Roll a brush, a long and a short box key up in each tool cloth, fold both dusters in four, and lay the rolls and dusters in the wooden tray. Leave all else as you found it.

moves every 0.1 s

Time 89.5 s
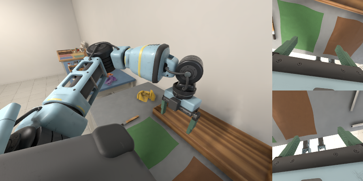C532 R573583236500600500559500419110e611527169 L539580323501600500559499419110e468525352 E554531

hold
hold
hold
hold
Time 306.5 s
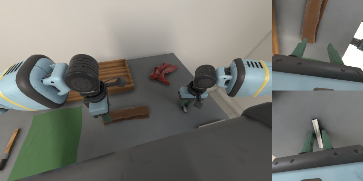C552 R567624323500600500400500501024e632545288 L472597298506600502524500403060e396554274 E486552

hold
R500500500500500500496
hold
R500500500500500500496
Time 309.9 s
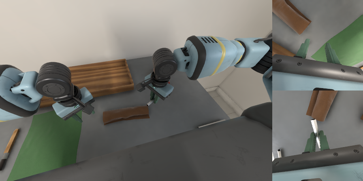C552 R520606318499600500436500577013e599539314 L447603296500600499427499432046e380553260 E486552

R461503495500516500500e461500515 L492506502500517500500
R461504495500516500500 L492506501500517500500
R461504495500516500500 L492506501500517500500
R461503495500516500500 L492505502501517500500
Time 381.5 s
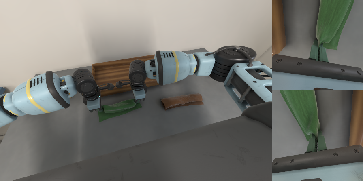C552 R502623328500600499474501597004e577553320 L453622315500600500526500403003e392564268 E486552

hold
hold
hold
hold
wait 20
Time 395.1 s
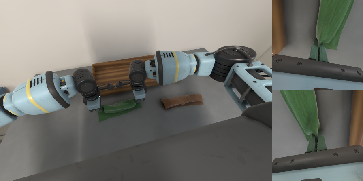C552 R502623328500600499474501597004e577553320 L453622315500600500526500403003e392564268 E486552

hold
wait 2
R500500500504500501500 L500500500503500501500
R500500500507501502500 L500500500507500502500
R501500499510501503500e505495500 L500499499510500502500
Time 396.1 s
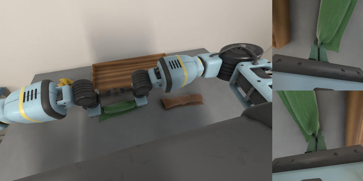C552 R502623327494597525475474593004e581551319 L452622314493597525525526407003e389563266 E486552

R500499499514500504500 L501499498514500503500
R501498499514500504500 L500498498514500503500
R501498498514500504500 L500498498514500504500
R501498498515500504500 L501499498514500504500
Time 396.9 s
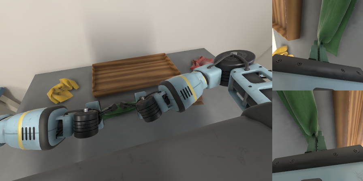C552 R503621326483576563481435573004e580556319 L453620313483576562520565426003e388568263 E486552

R500498498508500502500 L500498498508500502500
R500500499504500501500 L500499499504500501500
R500500500
hold
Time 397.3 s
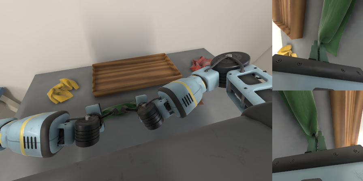C552 R503621325482570569482429568004e579558319 L453620312482571568518571432003e388570263 E486552

hold
hold
R500500501500500500518 L500501500500500500519
hold
R500500500 L500500500
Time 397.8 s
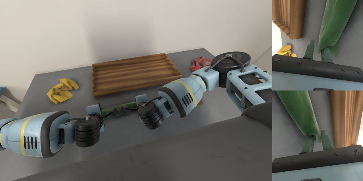C552 R503621326482570569482429568022e579558319 L453620312482571568518570432022e388570263 E486552

hold
hold
hold
R505497497499500500500 L497496495
R510493493497500499500 L494492490498500500500e493492497
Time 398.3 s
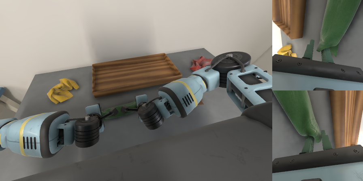C552 R504621325482571568482430569022e580557318 L453619311482571568518570431022e388570262 E486552

R513488489494499498500 L493488485494500499500e491488497
R515485487491499497500 L493486482490500498500e489486495
R514485487487500496500 L495485483487500497500
R511485488485500496500 L496484485485500496500
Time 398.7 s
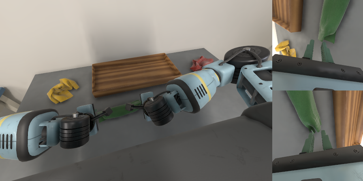C552 R510614320485580558479440577022e587551318 L450613304484580558520560423022e383564260 E486552

R509486490484500496500 L496486487484500496500
R508486492484500496500 L496486490484500497500
R507486495485500496500 L496487492484500497500
R507486498485500496500 L495487494484499496500
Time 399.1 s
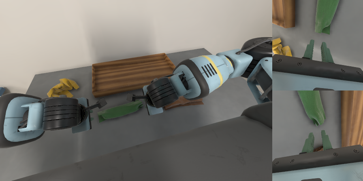C552 R513608316490592537476461589022e592544317 L448607299489592537523539411022e380558259 E486552

R507486499484500495500 L495486495484499496500
R506486498484500495500 L496486496484500496500
R506486499484500496500 L495486496484500496500
R506487499485500496500e502490499 L495486496485500496500
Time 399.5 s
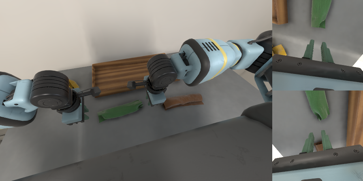C552 R516602316496599514474486596022e595540316 L446601297496599514526514404022e379553259 E486552

R505489499488500497500 L496489497488500497500
R503491499491500498500 L497492498492500498500
R502495499 L499495498495500499500
R501499500499500499500
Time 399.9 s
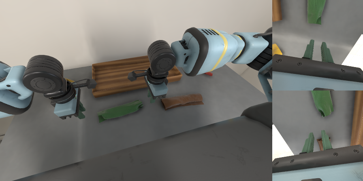C552 R518598315499600500474499597022e595537315 L445597296500600500526500403022e379551259 E486552

hold
hold
E502499
E519491
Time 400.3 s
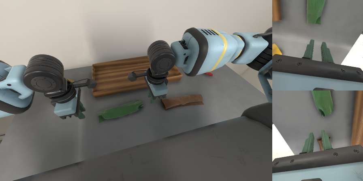C552 R518598315500600500475500597022e596537315 L446597296500600500526500403022e379551260 E486551

E545478
E570466
E578462
E563470
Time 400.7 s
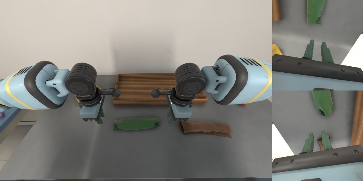C544 R541601306500600500502500600022e615540284 L466599307500600500498500400022e392554290 E502544

hold
hold
hold
hold
hold
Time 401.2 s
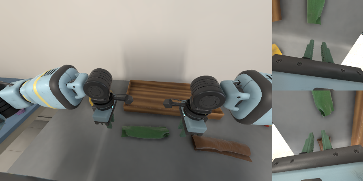C542 R547602301500600500511500599022e619541274 L473600310500600500490500401022e398555299 E507541

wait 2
B500502500
B501507500
B503513500
B504520500
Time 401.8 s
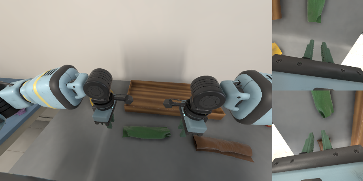C542 R547602302500600500511500599022e619541274 L472600310500600500490500401022e397555299 E507541

B504526500
B505530500
L499500500 B506532500
R499500500 B506533500
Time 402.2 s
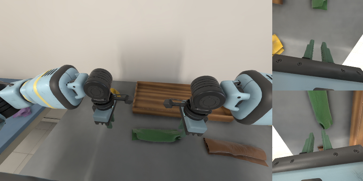C542 R547601301500600500511500599022e619541274 L473600310500600500490500401022e398555299 E507541

B506532500
B505530500
B504526500
B503520500
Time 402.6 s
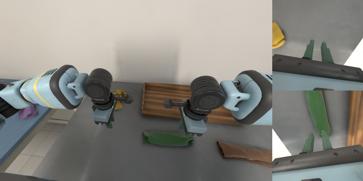C542 R547601301500600500511500599022e620541274 L473600310500600500490500401022e398555299 E507541

B503514500
R502500500 B502507500
hold
hold
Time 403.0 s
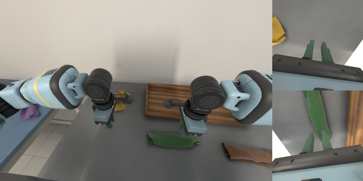C542 R547601301500600500511500599022e619541273 L473600310500600500490500401022e398555299 E507541

B500501500
B500503500
B500505500
B501505500
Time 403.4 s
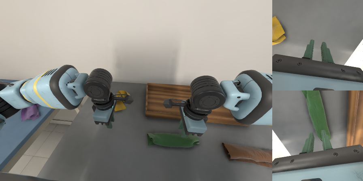C542 R547601301500600500511500599022e619541274 L473600310500600500490500401022e398555299 E507541

B501505500
B501506500
B501507500
B502508500
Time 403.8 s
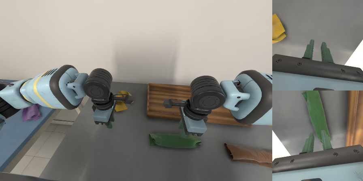C542 R547601301500600500511500599022e619541274 L473600310500600500490500401022e397555299 E507541

B502508500
B501509500
B501509500
B502510500
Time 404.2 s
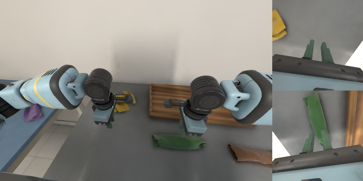C542 R547601301500600500511500599022e619541274 L473600310500600500490500401022e397555299 E507541

B502510500
B502510500
B502510500
B502510500
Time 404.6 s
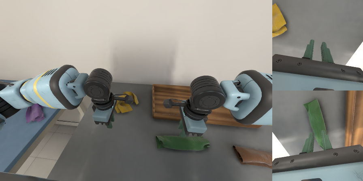C542 R547601301500600500511500599022e619541274 L473600310500600500490500401022e397555299 E507541

B502511500
B502511500
B501510500
B501510500
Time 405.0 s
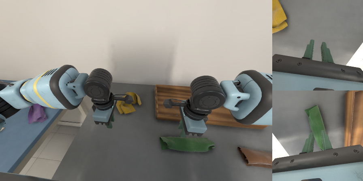C542 R547601301500600500511500599022e619541274 L473600310500600500490500401022e398555299 E507541

B502510500
B502509500
B502509500
B501509500
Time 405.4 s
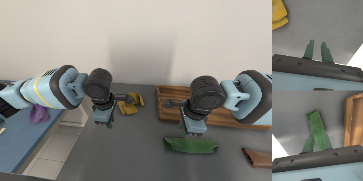C542 R547601301500600500511500599022e619541274 L473600310500600500490500401022e398555299 E507541

B501508500
B501507500
B501506500
B501505500
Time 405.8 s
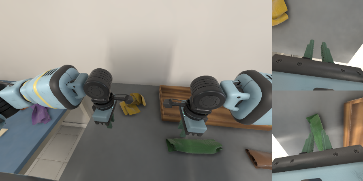C542 R547601301500600500511500599022e619541274 L473600310500600500490500401022e398555299 E507541

B501505500
B501504500
B501503500
B501503500
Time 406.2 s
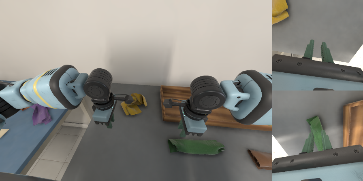C542 R547601301500600500511500599022e619541274 L473600310500600500490500401022e398555299 E507541

hold
hold
hold
hold
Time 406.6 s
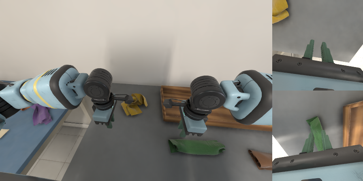C542 R547601301500600500511500599022e619541274 L473600310500600500490500401022e398555299 E507541

hold
hold
hold
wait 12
R497500504501504500514
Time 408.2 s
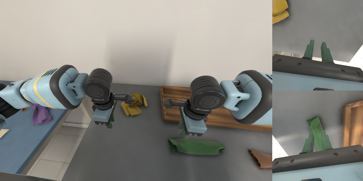C542 R547601301500600500511500599022e619541274 L473600310500600500490500401022e398555299 E507541

R493501508502508501500
R488502513504512502500
R485502517505516502500
R484501518505517501500
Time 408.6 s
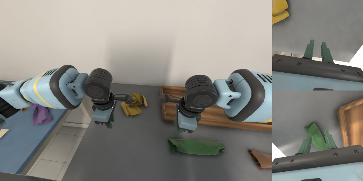C542 R542602307499600506528495596036e616541277 L473600310500600500490500401022e397555299 E507541

R485501519505517501500
R485502519505517502500
R485502518505517502500
R485502518505517502500
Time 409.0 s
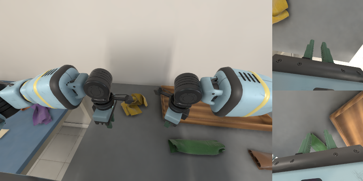C542 R536603315499599513552489585036e609542282 L473600310500600500490500401022e398555299 E507541

R485501518505517502500e484498510
R485501518505517502500
R485501519505517502500
R486504518505517502500
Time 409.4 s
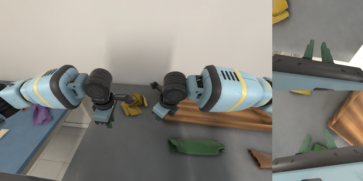C542 R529604323501598521573485567036e601542286 L473600310500600500490500401022e398555299 E507541

R487504518506517502500
R488506518506516503500
R489507518506516505500
R491508518507516506500
